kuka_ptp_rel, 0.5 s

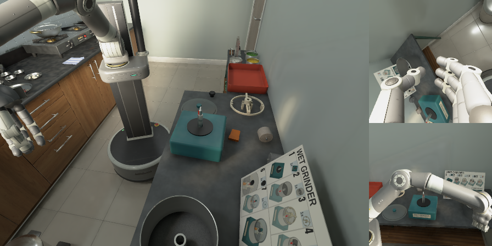R joints 1 41 -39 70 34 79 80, 779 -186 347, 45 25 -86, -74 -42 -52, 23, tips 0 -24 176, 30 22 178, 0 23 178, -30 22 178. Torso joints 745. Base. Camera 1218 197 727, -74 13 -66, 20 98 -3

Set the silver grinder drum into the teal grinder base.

PTP_REL {A1 -0.41, A2 -0.80, A3 -0.11, A4 1.04, A5 0.03, A6 -0.38, A7 -0.13}
GRIP(23.8)
SET_base({forward 100.8, left 10.8, turn_left 12.58})
